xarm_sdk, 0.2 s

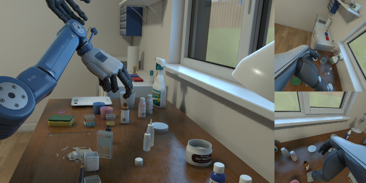R 765 199 170, 26 38 -89, 74 -67 -7, 82, tips 21 15 177, 34 118 178, 8 118 178, -14 57 94, -30 55 85. L 644 330 485, 79 -19 -58, 8 -91 41, 136, tips 21 15 175, 30 -148 177, 6 -149 178, -18 -150 173, -40 -147 146. Camera 633 -786 397, 21 95 -23, 98 -21 4
right.set_servo_cartesian([764.6, 198.9, 169.8, -175.6, -27.2, 45.9])
right.set_gripper_position(514)
right.move_thumb(21.5, 14.5, 176.9)
right.move_index(33.7, 118.0, 178.1)
right.move_middle(8.5, 118.4, 178.0)
right.move_ring(-14.1, 57.2, 94.0)
right.move_little(-30.4, 55.3, 84.9)
left.set_servo_cartesian([643.5, 329.9, 484.8, 145.1, -44.7, 31.0])
left.set_gripper_position(850)
left.move_thumb(21.4, 15.5, 175.3)
left.move_index(29.9, -148.5, 177.0)
left.move_middle(5.7, -149.0, 177.9)
left.move_ring(-17.8, -149.9, 172.6)
left.move_little(-39.8, -147.1, 145.8)

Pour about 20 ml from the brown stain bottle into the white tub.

right.set_servo_cartesian([774.0, 226.7, 148.0, -174.4, -25.7, 47.3])
right.set_gripper_position(517)
right.move_thumb(21.6, 14.4, 176.9)
right.move_index(33.2, 117.3, 178.1)
right.move_ring(-14.2, 56.8, 93.2)
right.move_little(-29.4, 55.4, 84.5)
left.set_servo_cartesian([643.6, 329.6, 485.0, 145.1, -44.8, 31.0])
